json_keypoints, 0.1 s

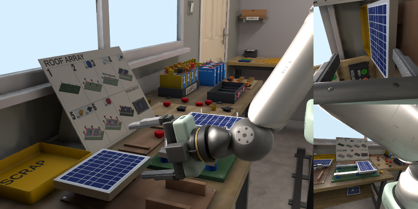R 540 -417 927, -3 -97 -26, 0 26 -97, 97. Base. Camera 1119 -126 1197, -88 -39 -26, -40 91 -1
{"arm": {"points": [543.4, -301.2, 958.3, 540.1, -432.3, 983.5, 540.6, -401.9, 870.7]}, "base": [0.0, 0.0, 0.000]}

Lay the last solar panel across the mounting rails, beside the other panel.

{"arm": {"points": [543.2, -302.0, 951.9, 542.0, -432.9, 977.9, 542.3, -403.1, 864.8]}, "base": [-0.2, 0.0, 0.000]}
